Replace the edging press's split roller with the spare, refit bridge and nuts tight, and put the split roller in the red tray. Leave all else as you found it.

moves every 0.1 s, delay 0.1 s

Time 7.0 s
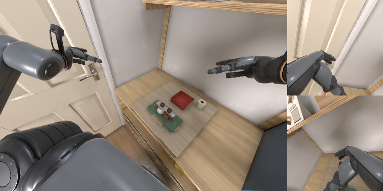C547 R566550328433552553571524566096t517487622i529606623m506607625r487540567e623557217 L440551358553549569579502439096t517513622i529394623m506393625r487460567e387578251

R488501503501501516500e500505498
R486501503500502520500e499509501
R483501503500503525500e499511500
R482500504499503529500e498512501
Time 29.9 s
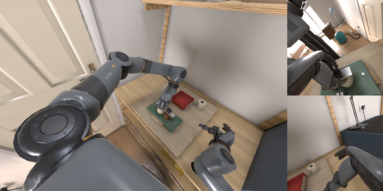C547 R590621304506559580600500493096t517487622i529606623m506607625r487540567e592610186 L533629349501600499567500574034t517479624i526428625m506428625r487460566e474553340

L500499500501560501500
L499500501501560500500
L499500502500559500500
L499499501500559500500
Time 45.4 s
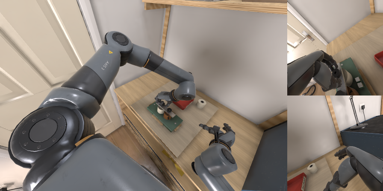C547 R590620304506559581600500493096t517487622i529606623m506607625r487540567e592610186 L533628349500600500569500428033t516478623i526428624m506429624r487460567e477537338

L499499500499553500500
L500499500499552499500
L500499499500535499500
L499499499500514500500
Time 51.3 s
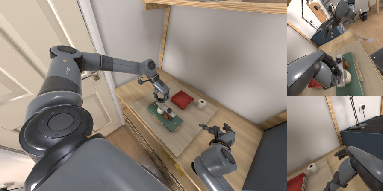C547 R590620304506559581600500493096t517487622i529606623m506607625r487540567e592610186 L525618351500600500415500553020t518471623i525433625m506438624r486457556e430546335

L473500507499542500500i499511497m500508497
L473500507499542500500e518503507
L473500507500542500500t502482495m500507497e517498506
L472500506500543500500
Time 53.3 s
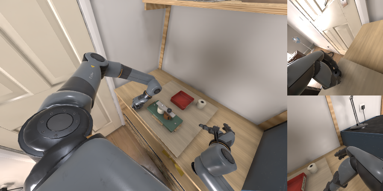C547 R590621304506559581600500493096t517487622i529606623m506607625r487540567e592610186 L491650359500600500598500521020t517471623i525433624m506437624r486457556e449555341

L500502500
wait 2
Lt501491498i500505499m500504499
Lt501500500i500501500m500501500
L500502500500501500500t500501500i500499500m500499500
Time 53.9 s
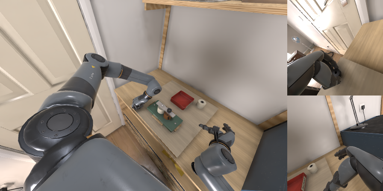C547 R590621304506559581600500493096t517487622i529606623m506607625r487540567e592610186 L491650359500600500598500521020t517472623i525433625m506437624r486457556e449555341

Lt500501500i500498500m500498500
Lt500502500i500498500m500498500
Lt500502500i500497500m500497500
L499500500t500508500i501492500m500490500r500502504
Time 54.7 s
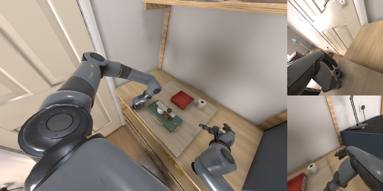C547 R590621304506559581600500493096t517487622i529606623m506607625r487540567e592610186 L491648359500600500598500518042t517482623i526423625m506424624r487460563e448554340

L500466500499525500500r500500503
L500460500499533500500
L501456499499538500500
L506459497500541500500
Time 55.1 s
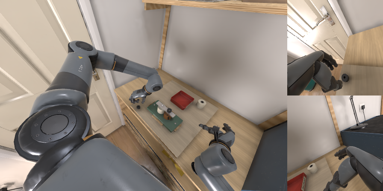C547 R590621304506559581600500493096t517487622i529606623m506607625r487540567e592610186 L491632359500600500597500477043t517483623i526423625m506423624r487460566e443544339

L512467494500542500500
L522479491500542500500
L531490487499542500500
L537497485499542500500e505492500
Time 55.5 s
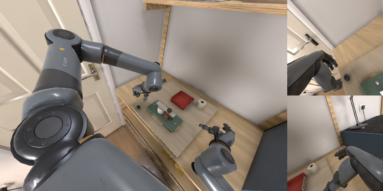C547 R590620304506559581600500493096t517487622i529606623m506607625r487540567e593610186 L499619356500600500565500424043t517483623i526423625m506423624r487460566e435534335

L539500484500542500500e507493501
L539501483500542499500e506494500
L538501483499542499500e503497500
L538500483499542499500
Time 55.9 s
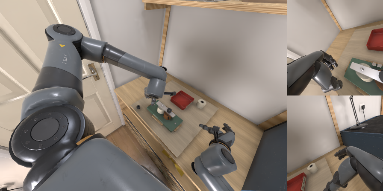C547 R590620304506559581600500493096t517487622i529606623m506607625r487540567e592610186 L515619349499600500506500400043t517483623i526423625m506423624r487460566e438531335

L538501483499541499500
L538501484499540499500
L536501485499538499500
L530501488499533499500
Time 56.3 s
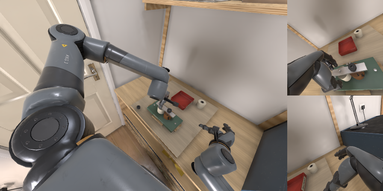C547 R590621304506559581600500493096t517487622i529606623m506607625r487540567e592610186 L532619342499600500447500415043t517483623i526423625m506423624r487460566e440531336

L524501490499526499500
L517501493499518499500
L511501496499512499500e505499501
L506500498e503497500
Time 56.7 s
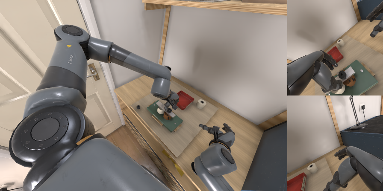C547 R590621304506559581600500493096t517487622i529606623m506607625r487540567e592610186 L541619337499600500421500439043t517483623i526423625m506423624r487460566e443532337

hold
L500500500500500500500
L499500501
hold
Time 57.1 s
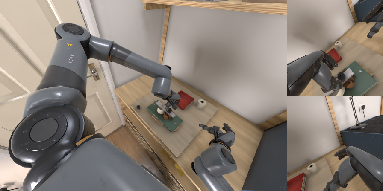C547 R590620304506559581600500493096t517487622i529606623m506607625r487540567e592610186 L542619337500600500419500442043t517483623i526423625m506423624r487460566e444531337

L500501500t500497500i500503500m500503500
L500507500t500495500i500505500m500505500
L500513500t500499500i500501500m500501500
L500515500t500495500i500503500m500502500r500500499
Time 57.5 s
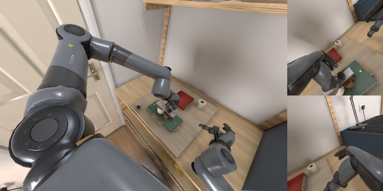C547 R590620304506559581600500493096t517487622i529606623m506607625r487540567e592610186 L542621337500600500419500442037t517480623i526427625m506427624r487460566e444531337

L500514500t500499500i500501500r500500501
L500513500t500496500i500503500m500503500r500501500
L500511500t501489498i500506499m500506499r500500498
L500506499t500500501i500501500m500501500r500499500
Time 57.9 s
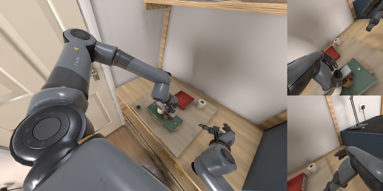C547 R590620304506559581600500493096t517487622i529606623m506607625r487540567e592610186 L542627337500600500419500442032t517477623i526429625m506429624r487460567e446535338

Lt500503500i500498500m500498500r500500501
L500501500t500505501
Lt500502500
L500500500t500497500i500503500m500503500
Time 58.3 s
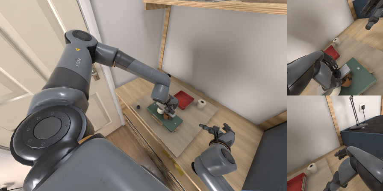C547 R590620304506559581600500493096t517487622i529606623m506607625r487540567e592610186 L542628337500600500419500442033t517478624i526428625m506428624r487460567e446536339

Lt500494500i500504500m500504500
Li500504500m500504500
Lt500495500i500504500m500505500
L500500500500499500500t500501500i500504500
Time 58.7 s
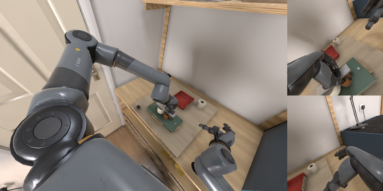C547 R590620304506559581600500493096t517487622i529606623m506607625r487540567e592610186 L542628337500600500419500442025t517474624i525432625m506432624r487460567e446536339

Li500499500m500505500
L500500500500499500500t500492498i500502499m500502499r500500499
L500500500500495500500t502480495i499508498m500506498r500500497
L500500499500489500500t502476493i499510497m500508496
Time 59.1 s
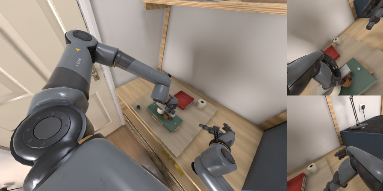C547 R590620304506559581600500493096t517487622i529606623m506607625r487540567e592610186 L542628337500600500420500440023t517474624i525433624m506435625r487460566e446536339

L500500500500470500500t503478493r500500497
L500500501500451500500t503478493i499510497m500510496r500500497e537510505
L501500501501442501500t503477492i499512497m500511496r500500497
L501500501501440501500t503474491i499513496m500512495r500500497
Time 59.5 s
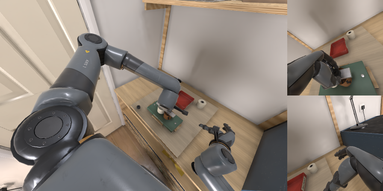C547 R590620304506559581600500493096t517487622i529606623m506607625r487540567e592610186 L542628337500600499462499408021t516472623i525434624m506435624r487460562e454538340

L500500501501440501500t504471489i499514496m500513495r500500497
L500500501501440501500
L500501501501440501500r500499498e539520493
Re500498499 L499501500500441501500r500499498e537502490
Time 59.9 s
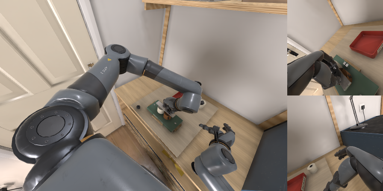C547 R590620304506559581600500493096t517487622i529606623m506607625r487540567e592611186 L542628337500600500549499413020t516471623i525434624m506435624r487460559e474547340

Re500500499 L499501500500441501500e534491489
L499500501501440501500e523497491
L499500500501440500500i499515495r500499499e513504494
L499501500500441500500
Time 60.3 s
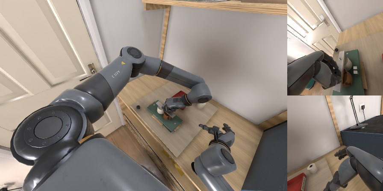C547 R590621304506559581600500493096t517487622i529606623m506607625r487540567e592611186 L542629337500600500599500484020t516471623i525434624m506435624r487459557e487548336

L499500500500441500500
L499500499500441499500
L499501499500440499500e473513509
L499500499500440500500
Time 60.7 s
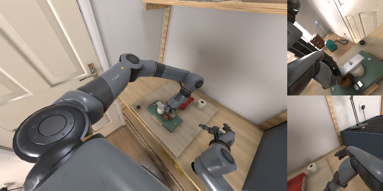C547 R590621304506559581600500493096t517487622i529606623m506607625r487540567e592610186 L542629337500600500575500566020t516471623i525434624m506436624r487458557e485554336

L499500498500441500500
L499501498500441499500
L499501498500440499500
L500500498500440499500
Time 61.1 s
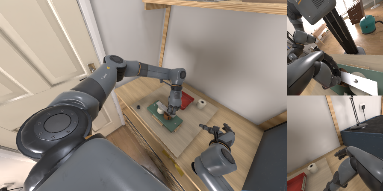C547 R590621304506559581600500493096t517487622i529606623m506607625r487540567e592610186 L542629338499600500495500600020t516472623i525434624m506436624r487458557e469557340

L500500498500440499500
R501500499 L500501498501440499500
L500501498501443500500t505470489r500499500
L500500499501447499500
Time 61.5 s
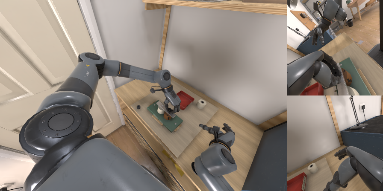C547 R590621304506559581600500493096t517487622i529606623m506607625r487540567e593610186 L542628338499600500419499559020t516472623i525435624m506436624r487458557e446554340

L501500499500464498500
L501500499500485498500
hold
L501500499
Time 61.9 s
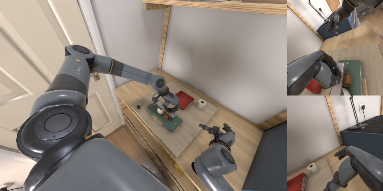C547 R590621304506559581600500493096t517487622i529606623m506607625r487540567e593610186 L542628338500600499402500520020t516472623i525435624m506436624r486457557e439547338

Lt505473490i499513496m500510495
Lt502487497i499506499m500505498
R500500500 Lt500501500i500499500m500500501
Lm500499500
R500500500 L500500499501501500500t500501500i500498500m500498500
L500500500500504500500t500501500i500498500m500498500
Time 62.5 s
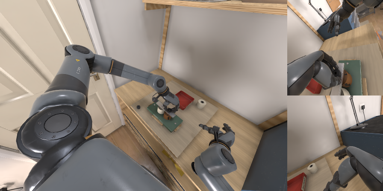C547 R590621304506559581600500493096t517487622i529606623m506607625r487540567e592610186 L542628338500600499402500520024t517474624i525433624m506435625r486457557e439547338

L500500500500509500500t500503500i500496500m500496500
L500501500500524500500t500505499i500496500m500495500r500502504
L500501500500543500500t500504500r500501505
L501500500500554499500t500501500r500501505
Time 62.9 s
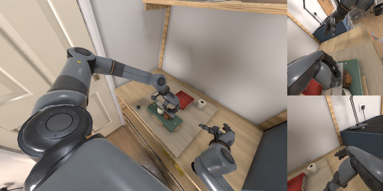C547 R590621304506559581600500493096t517487622i529606623m506607625r487540567e592611186 L542628338499600500407500537031t516477624i526430624m506431624r487458558e440550339

L502499500500558499500m500499500r500501506
L501500500500560500500
L501500500500560500500
L501499500500560500500r500500502
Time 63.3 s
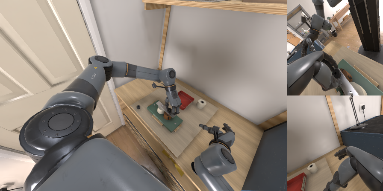C547 R590621304506559581600500493096t517487622i529606623m506607625r487540567e592610186 L542629337501600500467500594034t517479624i526428624m506429624r487460565e457558341

L500499500500560500500r500500501
L500500500501559501500
L500500501501559501500
L500499501501560500500
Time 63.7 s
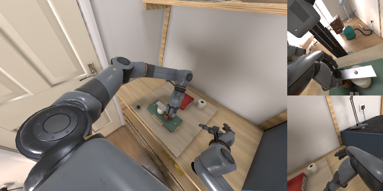C547 R590621304506559581600500493096t517487622i529606623m506607625r487540567e592611186 L542629337501600499552501585034t517479624i526428624m506428624r487460567e478558339

L500499501501560500500
L500500501502560500500e514476495
L499500501502560500500
L499499501501560500500
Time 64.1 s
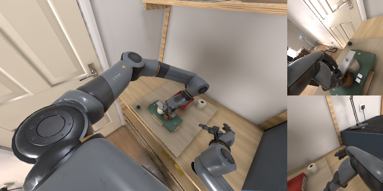C547 R590621304506559581600500493096t517487622i529606623m506607625r487540567e592611186 L542629337500600499599500512034t517479624i526428624m506428624r487460567e488551336

L500499501500559500500
L500499501500559500500
L499500500500559500500
L499500499499559500500
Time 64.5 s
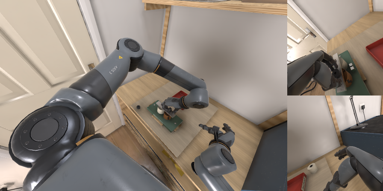C547 R590621304506559581600500493096t517487622i529606623m506607625r487540567e592610186 L542629338500600500571500430034t517479624i526428624m506428624r487460567e485540336

L499499499499559500500
L499499500499559500500
L499499500499559499500
L500499500499559499500
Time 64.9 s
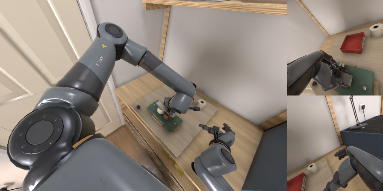C547 R590621304506559581600500493096t517487622i529606623m506607625r487540567e592610186 L542629337499600500489499401034t517479624i526428624m506428624r487460567e471530338

L499500500499558500500
L499500501500543499500
L501499501500519498500
hold
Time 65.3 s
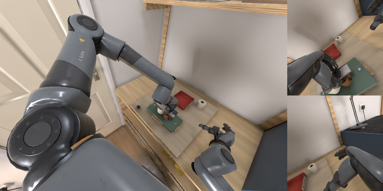C547 R590621304506559581600500493096t517487622i529606623m506607625r487540567e593610186 L542628337500600500421500439034t517479624i526428624m506428624r487460567e454526337

R501500499
L500500501
L499500501500500500500
R499500501 Lt500496500i500503500m500503500
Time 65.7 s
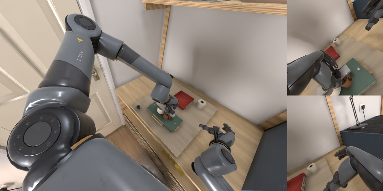C547 R590621304506559581600500493096t517487622i529606623m506607625r487540567e592610186 L542628337500600500419500442034t517479624i526428624m506428624r487460567e453526337

Lt500495500i500504500m500505500
L500500500500499500500t500495500i500504500m500505500
Lt500495500i500504500m500505500
L500500500500499500500t500501500i500504500m500505500
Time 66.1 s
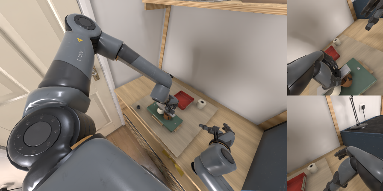C547 R590621304506559581600500493096t517487622i529606623m506607625r487540567e592611186 L542628337500600500419500442026t517475624i525432624m506433625r487460567e453526337

Li500502500m500501500
L500500500500498500500t501488497i500504499m500505498r500500499
L500500499500495500500t503475493i499509497m500509496r500500497
L500500499500488500500t504469489i499513496m500513494e508500501
